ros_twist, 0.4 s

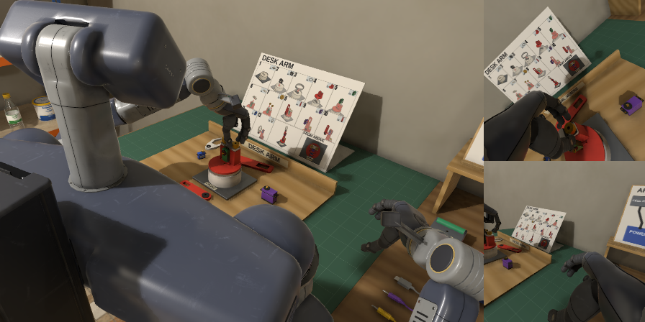R 382 -329 150, 29 53 -80, 95 -3 33, 68, tips 15 5 124, 24 89 125, 6 88 125, -10 40 66, -22 39 59. L 576 78 148, -2 1 -100, -94 35 2, 25, tips 15 -27 125, 23 -67 126, 6 -67 126, -10 -40 66, -21 -39 60. Base. Camera -221 -310 657, 76 35 -55, 43 -90 3

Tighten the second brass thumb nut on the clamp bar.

right_twist: {linear: {x: 0.000, y: 0.000, z: 0.000}, angular: {x: 0.00, y: 0.00, z: 0.00}}
right_gripper: {position: 0.068}
right_thumb: {thumb_x: 0.000, thumb_y: 0.000, thumb_z: 0.000}
right_index: {index_x: 0.000, index_y: 0.000, index_z: 0.000}
right_middle: {middle_x: 0.000, middle_y: 0.000, middle_z: 0.000}
right_ring: {ring_x: 0.000, ring_y: 0.000, ring_z: 0.000}
right_little: {little_x: 0.000, little_y: 0.000, little_z: 0.000}
left_twist: {linear: {x: 0.000, y: -0.001, z: -0.009}, angular: {x: 0.00, y: 0.00, z: 0.00}}
left_gripper: {position: 0.026}
left_thumb: {thumb_x: 0.000, thumb_y: 0.000, thumb_z: 0.000}
left_index: {index_x: 0.000, index_y: 0.000, index_z: 0.000}
left_middle: {middle_x: 0.000, middle_y: 0.000, middle_z: 0.000}
left_ring: {ring_x: 0.000, ring_y: 0.000, ring_z: 0.000}
left_little: {little_x: 0.000, little_y: 0.000, little_z: 0.000}
cmd_vel: {linear: {x: 0.000, y: 0.000}, angular: {z: 0.000}}
